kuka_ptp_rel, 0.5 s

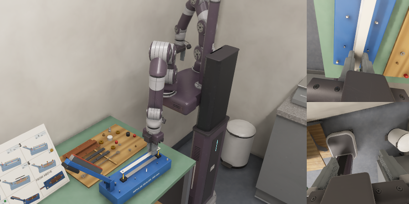R joints 20 3 20 129 0 28 -20, 303 -279 253, 0 0 -100, 0 -100 0, 94. L joints 118 29 26 120 4 5 -35, -73 442 120, 1 0 -100, 100 -7 1, 17. Torso joints 786. Base. Camera -810 1409 1127, 52 -68 -51, -77 -63 5

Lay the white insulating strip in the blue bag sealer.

L: PTP_REL {A1 0.62, A2 1.83, A3 0.75, A4 -1.62, A5 0.69, A6 -0.95, A7 -1.31}
L: GRIP(14.8)
